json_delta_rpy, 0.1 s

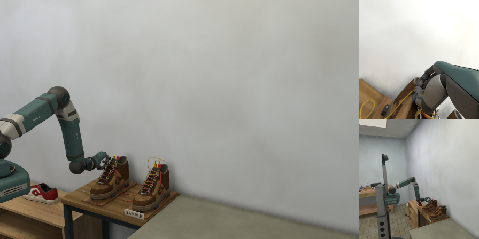R 671 119 143, 68 12 -73, 72 11 69, 0, tips 18 37 105, 20 51 107, 6 44 69. Camera -510 -1370 876, 74 62 -25, 64 -77 0

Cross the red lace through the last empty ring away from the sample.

{"arm": {"middle": {"middle_x": 0.0, "middle_y": 0.0, "middle_z": -1.7}}}
